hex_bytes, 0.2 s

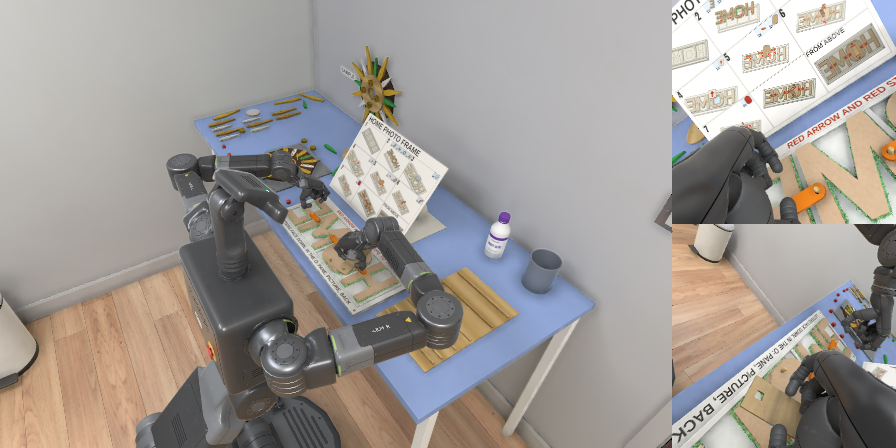R 46 976 937, 6 100 4, -74 2 67, 20, tips 17 22 107, 17 70 108, 6 45 63, -10 42 56, -22 42 51. L -72 986 1227, 3 100 -5, -83 -1 -56, 17, tips 17 -25 106, 17 -69 108, 6 -44 74, -10 -40 66, -22 -39 59. Base. Camera 1068, 0 66 75, 100 0 0

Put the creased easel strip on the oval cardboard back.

70A9F582D8197EC9B9F2A800800800800800800800800800800800800800800800800800800800800800D2B800800800800800800800800800800800800800800800800800800
